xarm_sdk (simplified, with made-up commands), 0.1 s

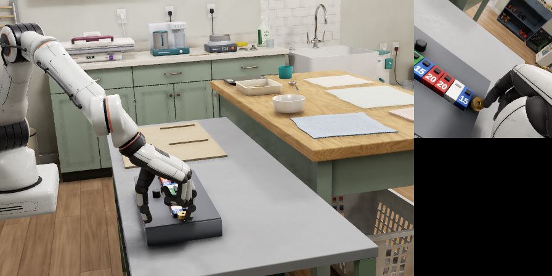R 481 -509 82, -6 0 -100, 100 -2 -6, 51, tips 22 19 176, 21 119 178, 9 62 105, -14 57 94, -30 55 85. Base. Camera 334 -1684 605, 20 94 -27, 97 -23 -5
arm.set_servo_cartesian([481.1, -509.0, 81.7, -176.8, 0.0, 89.0])
arm.set_gripper_position(316)
arm.move_thumb(21.6, 18.6, 176.3)
arm.move_index(20.7, 119.2, 178.1)
arm.move_middle(9.0, 62.0, 105.3)
arm.move_ring(-14.1, 57.3, 93.9)
arm.move_little(-30.0, 55.3, 84.8)
base.move(0.0, 0.0, 0.0)

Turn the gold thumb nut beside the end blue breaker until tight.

arm.set_servo_cartesian([464.5, -507.3, 81.8, -176.7, -0.1, 89.1])
arm.set_gripper_position(300)
arm.move_index(21.7, 113.1, 178.1)
arm.move_middle(9.0, 61.9, 105.4)
arm.move_ring(-14.1, 57.4, 94.1)
arm.move_little(-29.5, 55.4, 84.7)
base.move(0.0, 0.1, 0.0)
